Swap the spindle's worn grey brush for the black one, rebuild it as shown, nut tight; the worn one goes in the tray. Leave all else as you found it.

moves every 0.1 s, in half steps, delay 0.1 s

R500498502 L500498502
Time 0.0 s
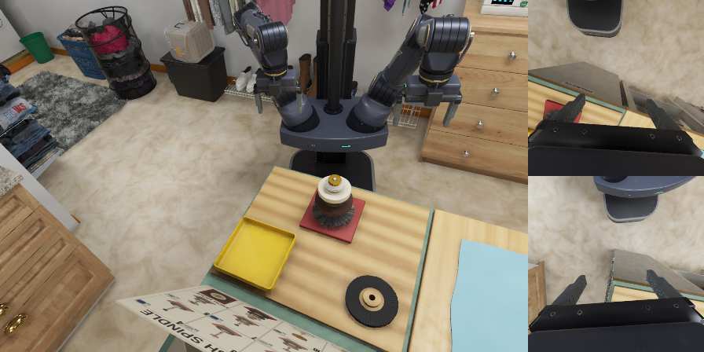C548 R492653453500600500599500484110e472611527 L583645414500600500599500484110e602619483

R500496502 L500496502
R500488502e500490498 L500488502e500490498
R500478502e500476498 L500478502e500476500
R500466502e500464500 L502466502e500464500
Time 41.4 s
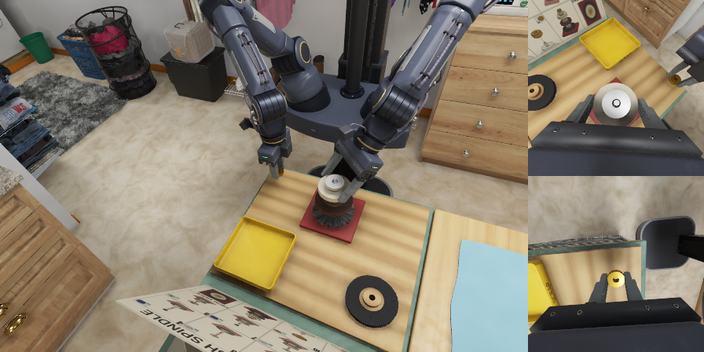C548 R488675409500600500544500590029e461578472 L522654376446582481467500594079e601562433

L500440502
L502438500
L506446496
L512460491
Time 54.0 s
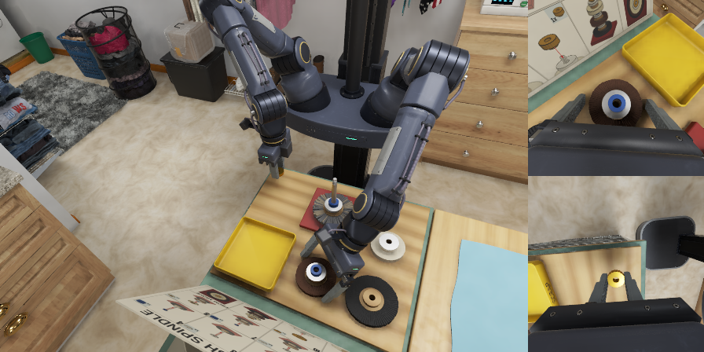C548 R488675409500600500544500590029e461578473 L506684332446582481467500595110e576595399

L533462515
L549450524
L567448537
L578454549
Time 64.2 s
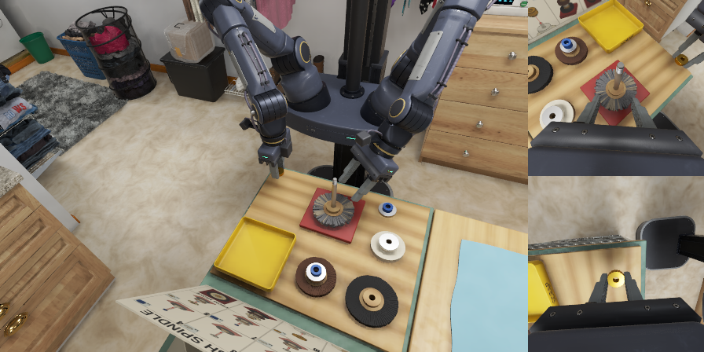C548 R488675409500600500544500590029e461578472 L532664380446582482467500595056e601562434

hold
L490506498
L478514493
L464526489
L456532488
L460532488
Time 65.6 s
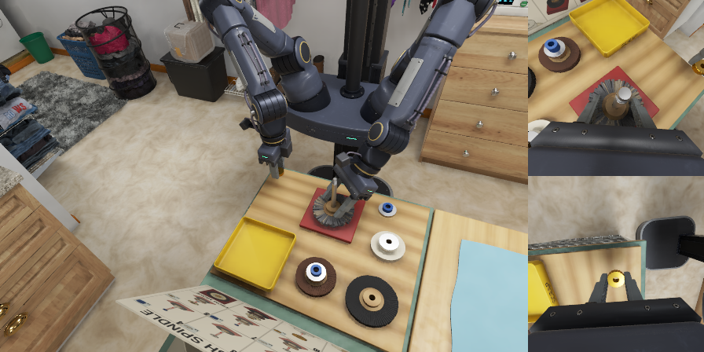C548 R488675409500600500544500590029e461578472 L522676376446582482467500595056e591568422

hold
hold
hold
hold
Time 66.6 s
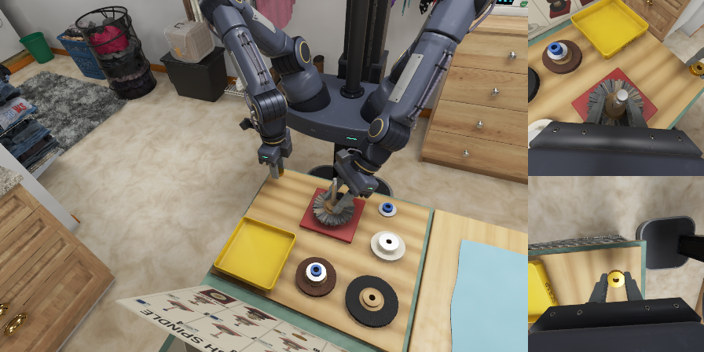C548 R488675409500600500544500590029e461578472 L522670376446582481467500595037e592566426

L500408502
L500402502
L500400502
L500404502
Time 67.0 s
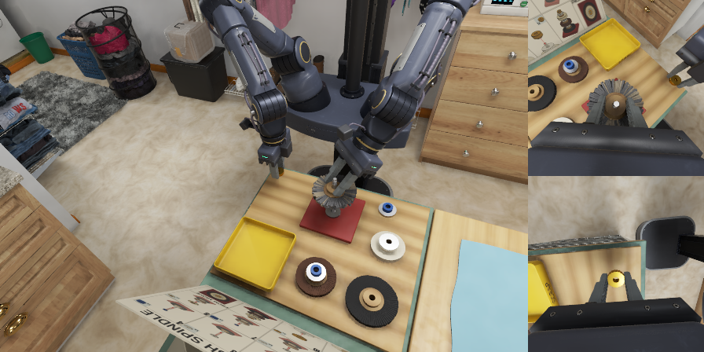C548 R488675409500600500544500590029e461578472 L522651376446582481467500595037e596560438

L496416500
L490434496
L475458487
L457482480
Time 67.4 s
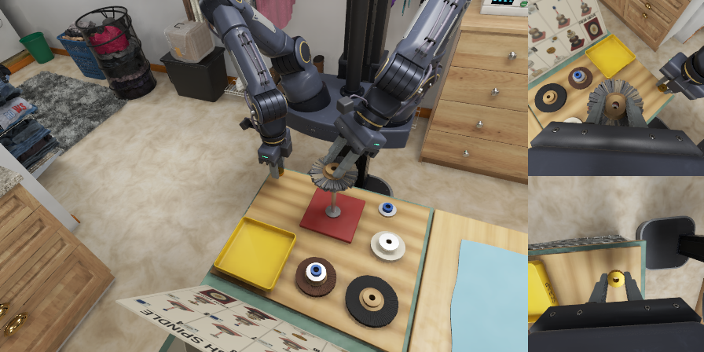C548 R488675409500600500544500590029e461578472 L519637375446582481467500595037e597558442

L433500469
L416510461
L410524456
L412538456
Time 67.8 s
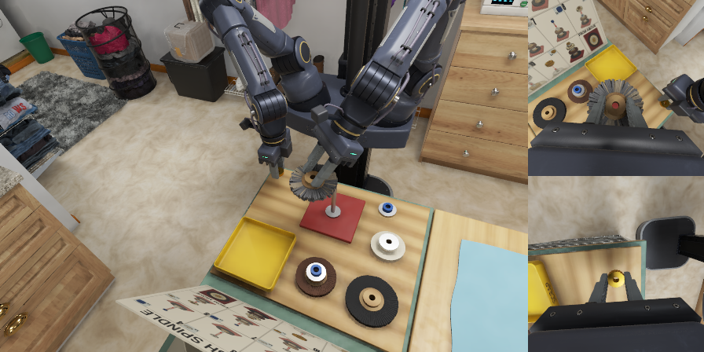C548 R488675409500600500544500590029e461578472 L503639367446582481468500595037e582562434

L416548457
L418556459
L422560461
L422562461
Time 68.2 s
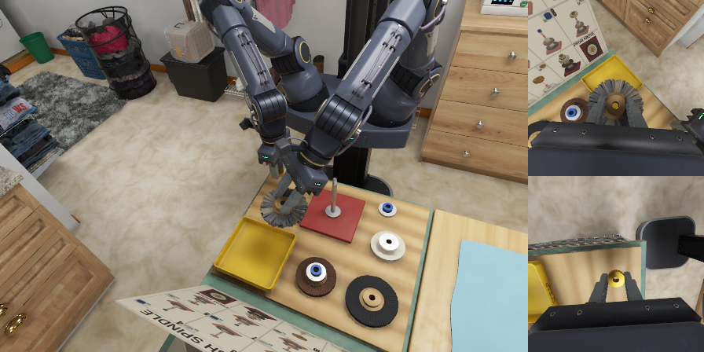C548 R488675409500600500544500590029e461578472 L488649359446582482468500595037e569570426

L427558463
L433556467
L451556476
L471554485
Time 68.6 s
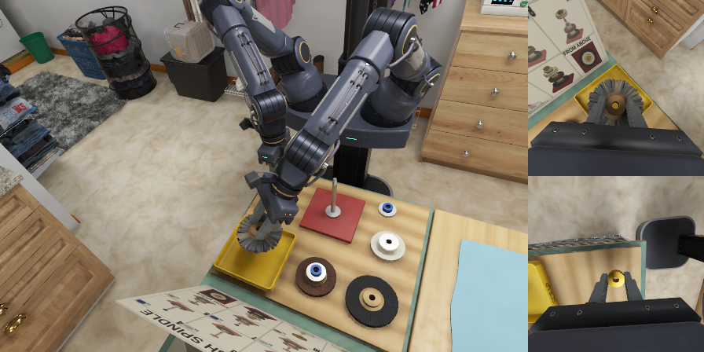C548 R488675409500600500544500590029e461577473 L473661351446582482468500595037e555584418

L486544491
L496532498
L502516500
L502506500
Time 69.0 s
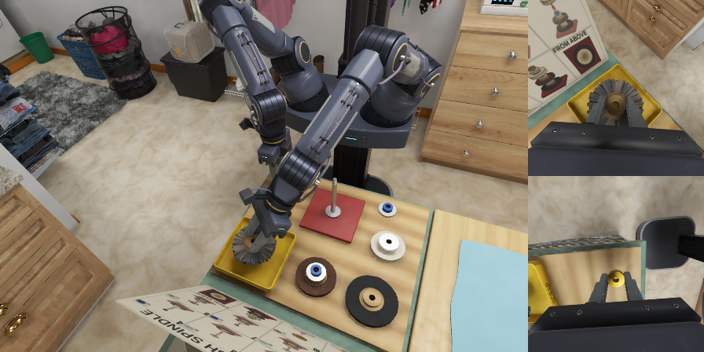C548 R488675409500600500544500590029e461577473 L470670350446582481467500595037e550591415

hold
hold
hold
L502504502
L502512502
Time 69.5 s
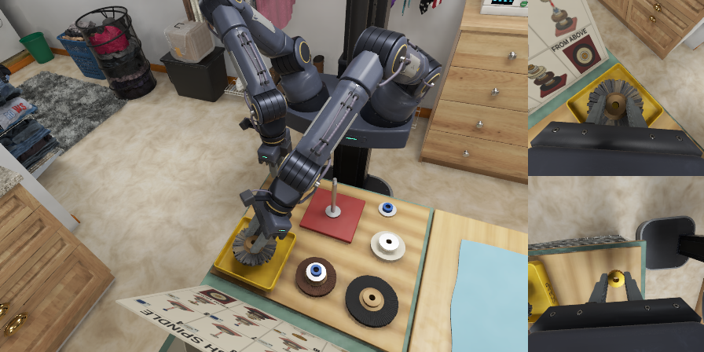C548 R488675409500600500544500590029e461577473 L470671349446582481467500595037e550591414

L500524504
L500530504
L500528504
L500522502
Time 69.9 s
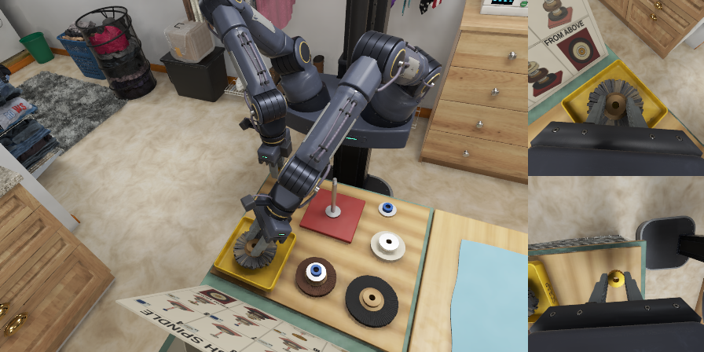C548 R488675409500600500544500590029e461578473 L470676350446582481467500595037e550593413

L502514502
L502510502500500500519
L502506502
hold
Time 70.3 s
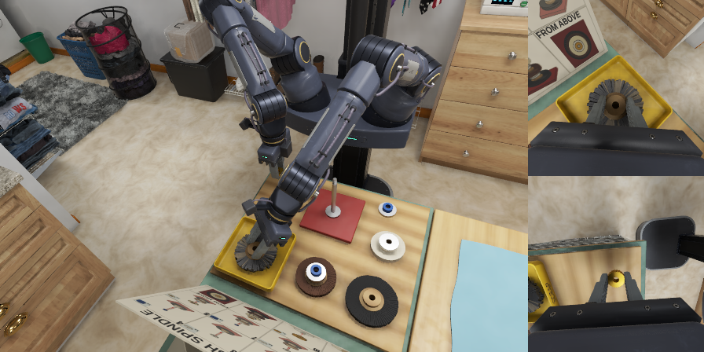C548 R488675409500600500544500590029e461577473 L470679350446582481468500595039e549595412

hold
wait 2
L510488504
L522476507
L542460504
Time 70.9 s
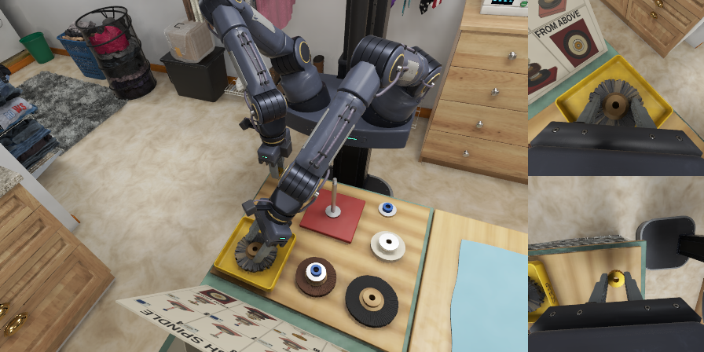C548 R488675409500600500544500590029e461578473 L471678350446582481467500595056e551593413

L560456498
L579464479
L588478462
L596488446
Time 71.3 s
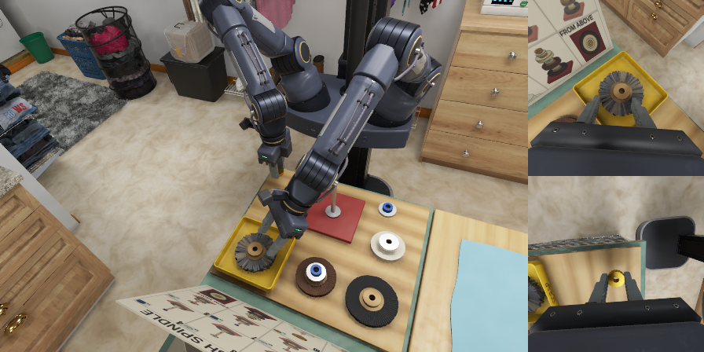C548 R488675409500600500544500590029e461578473 L481671349446582481467500595056e558586413

L598492442
L600494442
L601494440
L599494440
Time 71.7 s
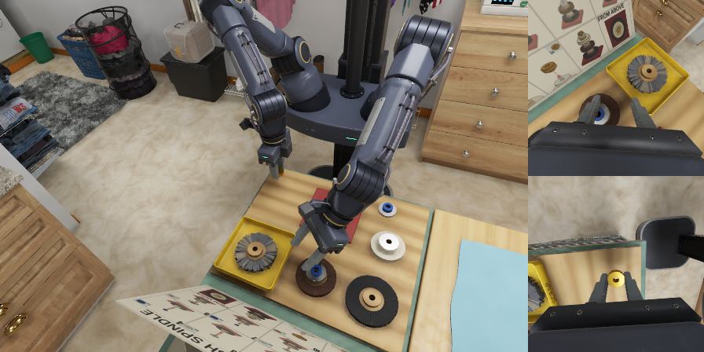C548 R488675409500600500544500590029e461578473 L504670336446582481467500595056e573586406

L599494440
L599496440
L594500442
L574514455
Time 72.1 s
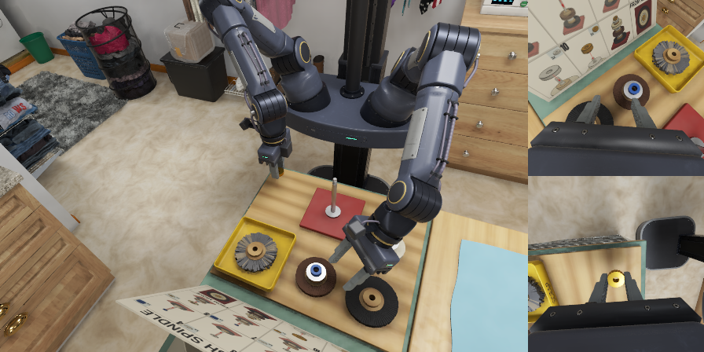C548 R488675409500600500544500590029e461578473 L522669324446582481468500595056e581588402

L555526468
L529532485
L514528495
L502518500
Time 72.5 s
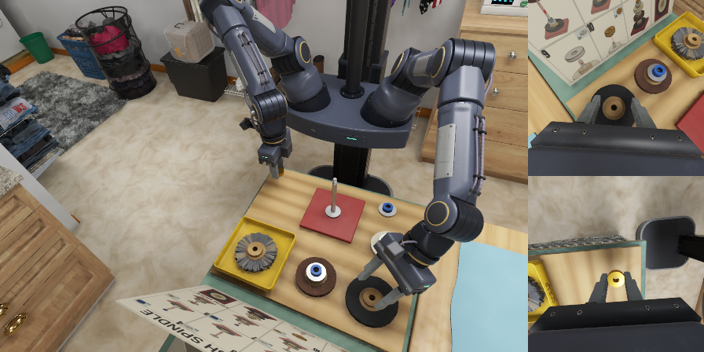C548 R488675409500600500544500590029e461578473 L534673317446582481468500595056e586594397

hold
hold
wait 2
L500508504
L500516504
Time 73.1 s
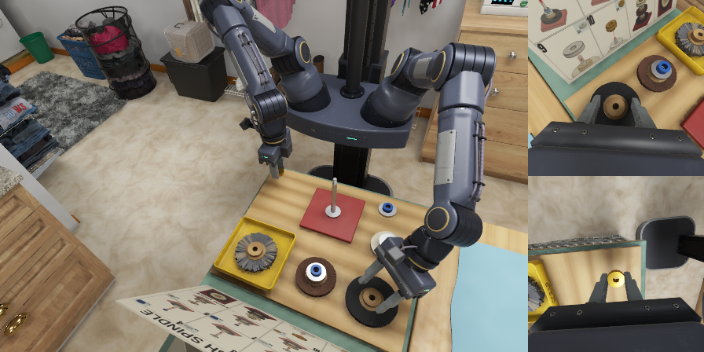C548 R488675409500600500544500590029e461577473 L534676317446582481467500595056e586595396

L500522502
L502520502
L502512502
hold
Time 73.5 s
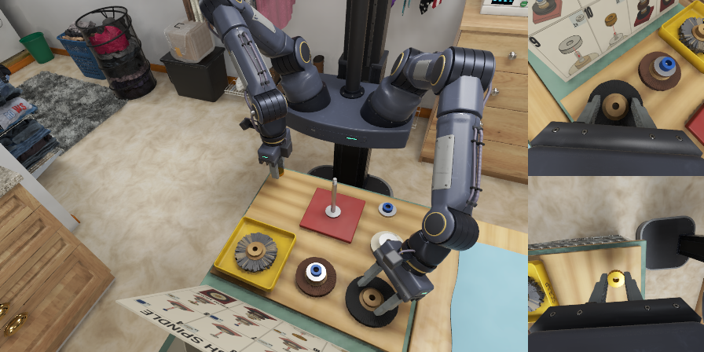C548 R488675409500600500544500590029e461578473 L534681317446582481468500595056e586597395

hold
L500498502500500500470
hold
hold
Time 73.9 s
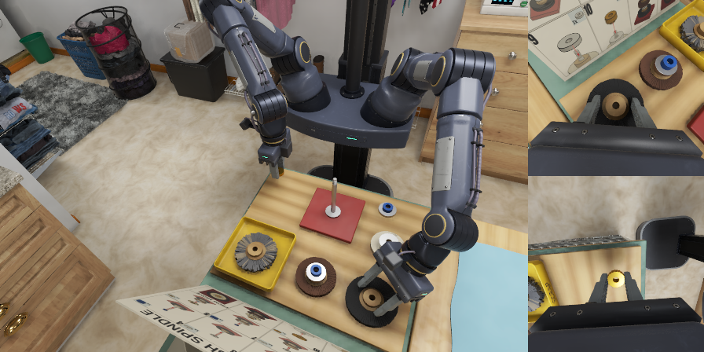C548 R488675409500600500544500590029e461577473 L534681317446582481468500595053e586597395

hold
hold
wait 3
L500486502
L500472504
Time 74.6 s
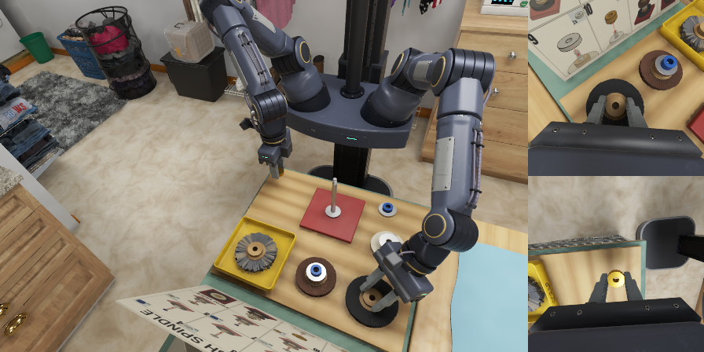C548 R488675409500600500544500590029e461577473 L534681317446582481467500595037e586597395

L500448512
L497432524
L490422542
L485422561
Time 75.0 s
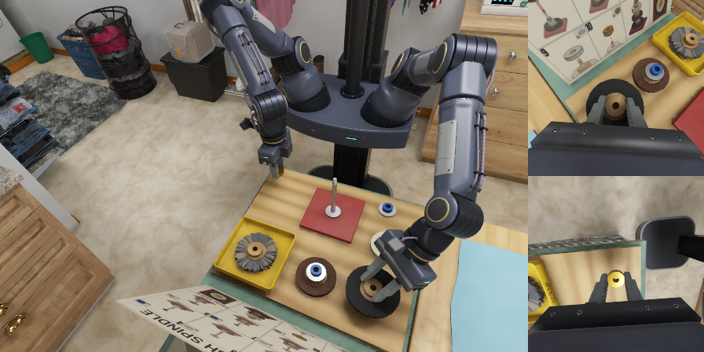C548 R488675409500600500544500590029e461577473 L534668321446582481467500595037e587588401

L485426575
L485428581
L485428583
L483428583e521446565
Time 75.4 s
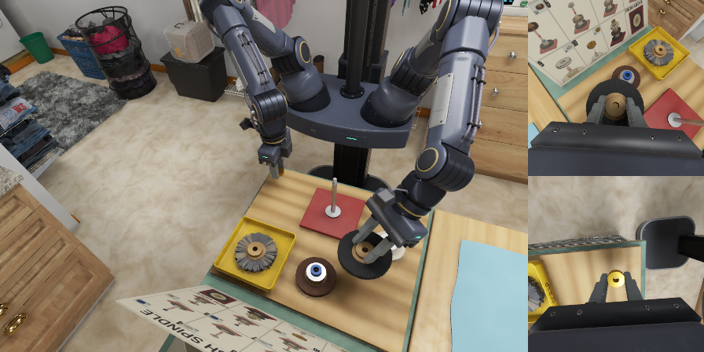C548 R488675409500600500544500590029e461578472 L530653337446582481467500594037e590573415

L483430583
L482432587
L480442593
L480456599
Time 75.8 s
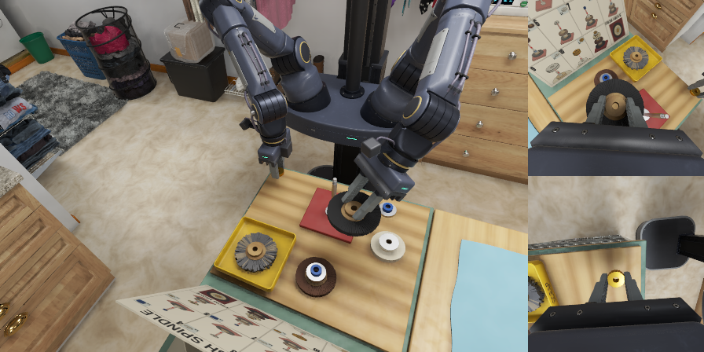C548 R488675409500600500544500590029e461578472 L526640354446582481467500594037e595564429

L480478599
L480490595
L485506573
L490514552
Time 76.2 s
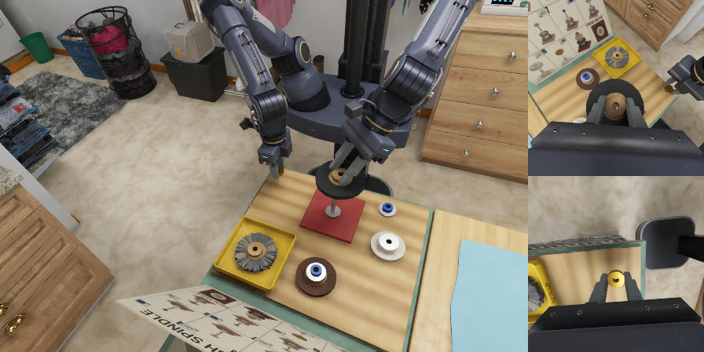C548 R488675409500600500544500590029e461578472 L523637371446582481467500595037e599560438

L495522528
L498522512
L500516506
L502504502
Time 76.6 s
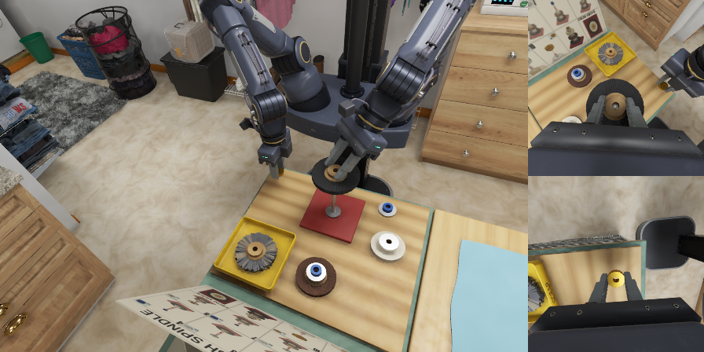C548 R488675409500600500544500590029e461578472 L522642376446582481468500595037e600559440

hold
hold
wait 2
L500500502
L498504502
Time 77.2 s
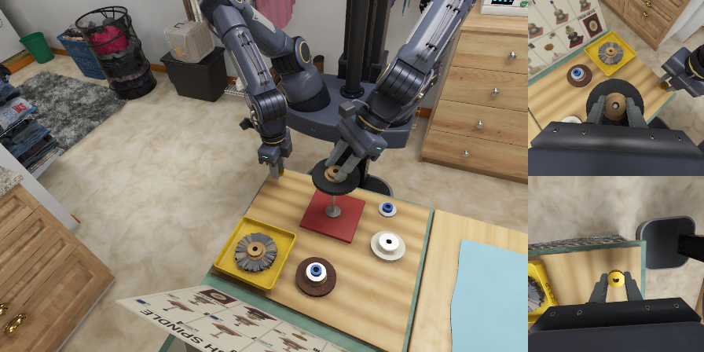C548 R488675409500600500544500590029e461578472 L522642376446582481468500595037e600559440

L498508502
L500510502
L502510502
L502510502
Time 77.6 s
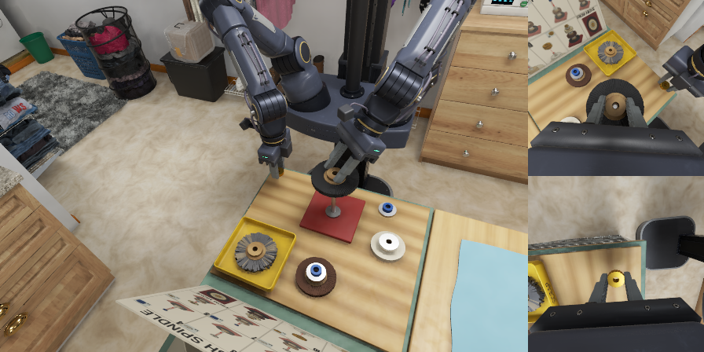C548 R488675409500600500544500590029e461578472 L521644376446582481468500595037e599559439

L502510502
L502510502
L500510502
L500510502
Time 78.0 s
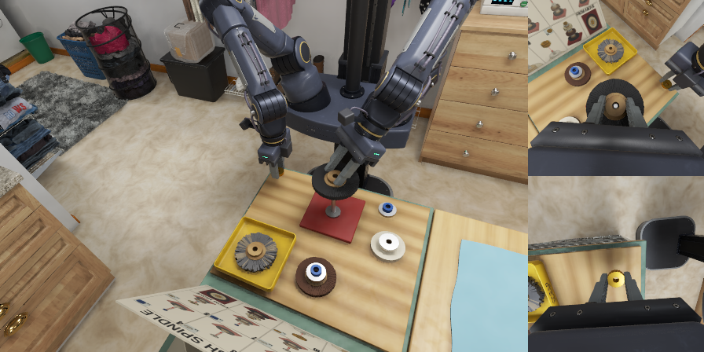C548 R488675409500600500544500590029e461578472 L522647376446582481468500595037e599560438

L500508502
L502504502
hold
hold
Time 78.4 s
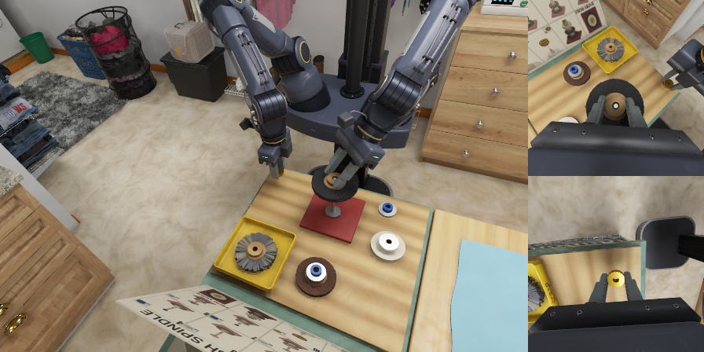C548 R488675409500600500544500590029e461578472 L522648376446582481468500595037e598560438

L500506504
L500518502
L500538502
L500556502
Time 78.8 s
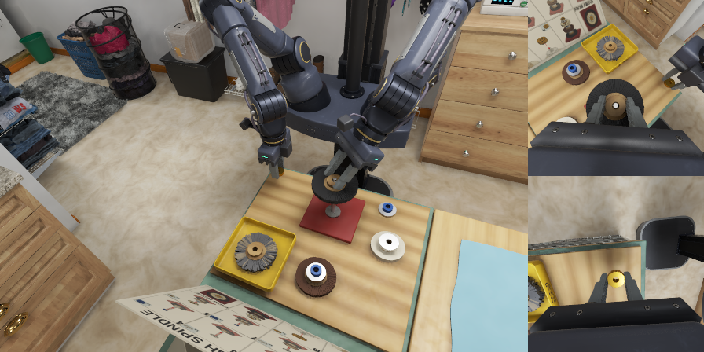C548 R488675409500600500544500590029e461578472 L521652376446582481468500595037e597561436

L502574502
L502580502
L502570502
L502558502
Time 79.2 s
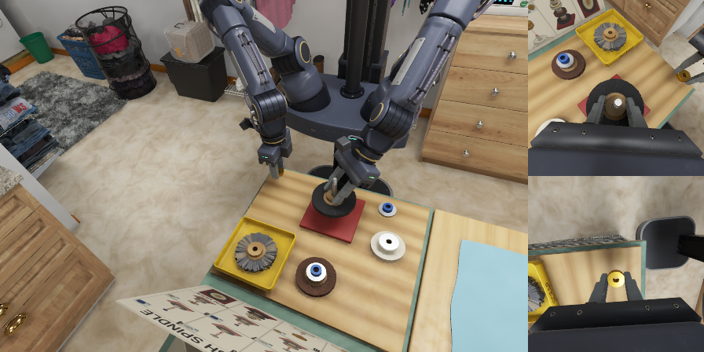C548 R488675409500600500544500590029e461578472 L521668376446582481468500595037e594565427

L500540502
L500528504
L500516502
L502512502500500500519
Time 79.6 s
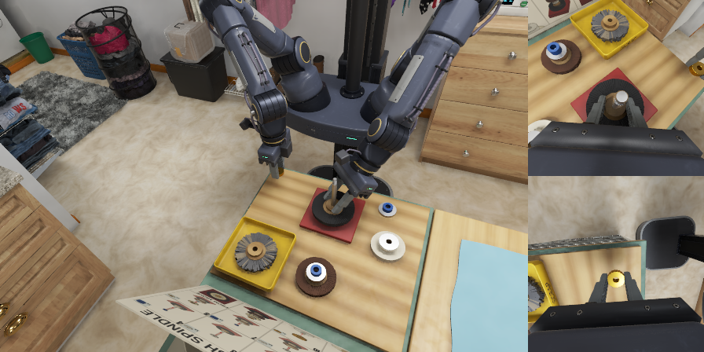C548 R488675409500600500544500590029e461578472 L521674376446582481467500595037e593568422

hold
hold
L500498502
hold
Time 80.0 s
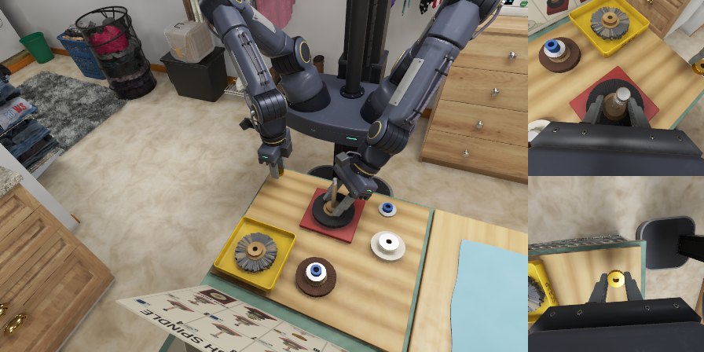C548 R488675409500600500544500590029e461578472 L522675376446582481468500595051e593569421

hold
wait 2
L508492504
L520486509
L539474514
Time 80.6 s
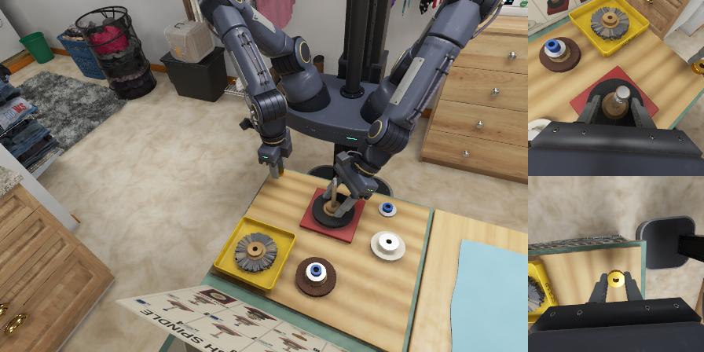C548 R488675409500600500544500590029e461578472 L522675376446582482468500595056e594569421

L555466516500500500508
L567472515
L578486509
L586508502
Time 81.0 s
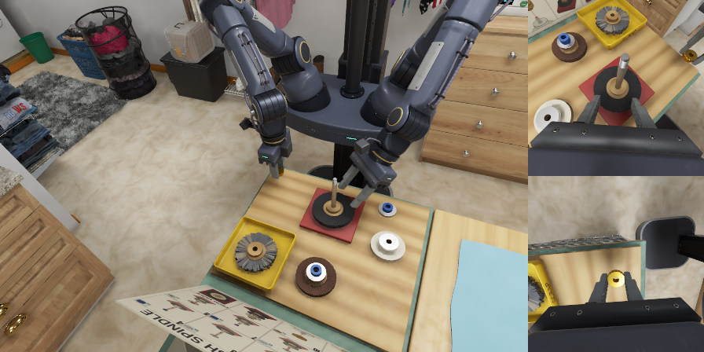C548 R488675409500600500544500590029e461578472 L534669379446582481467500595057e602565428

L590524494
L584532491
L574530493
L554520496
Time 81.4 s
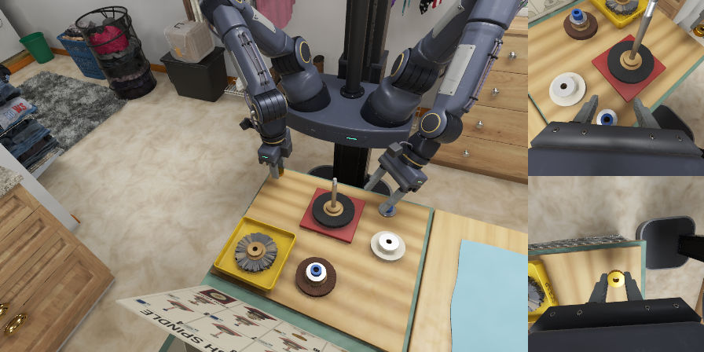C548 R488675409500600500544500590029e461578472 L553675378446582481468500595064e614566429

L532512497
L516506499
hold
hold
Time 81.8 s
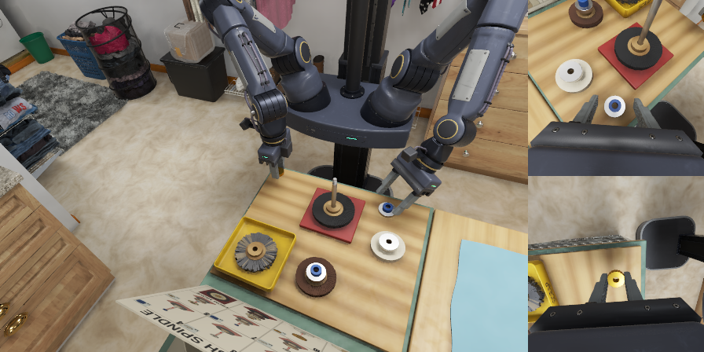C548 R488675409500600500544500590029e461578472 L558677377446582482468500595064e616567429

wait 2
L500506502
L500516502
L500526502
L500528502
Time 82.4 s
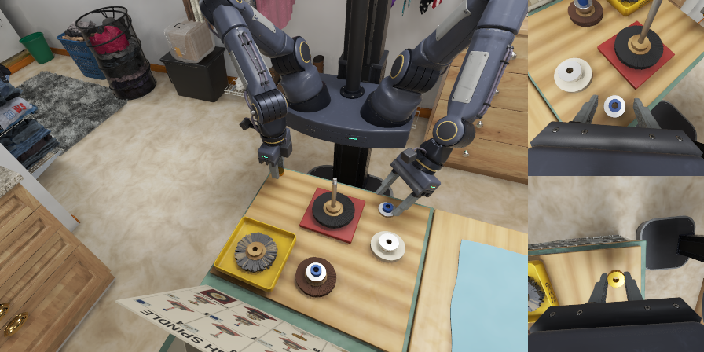C548 R488675409500600500544500590029e461578472 L558679377446582482468500595064e616569426

L500524502
L500518502
L500510502
L500504502
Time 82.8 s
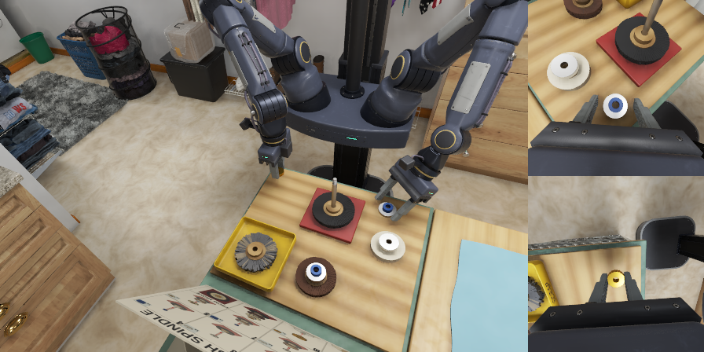C548 R488675409500600500544500590029e461578472 L558684377446582482468500595064e617571423

hold
L500498502500500502470
hold
hold
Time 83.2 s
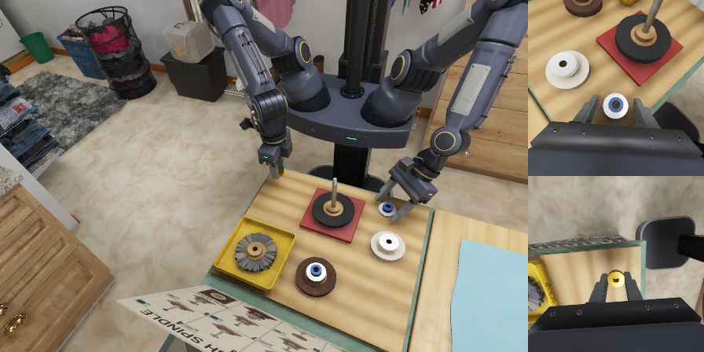C548 R488675409500600500544500590029e461578472 L558684377445582482468500595064e617571422

hold
hold
hold
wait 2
L500492502
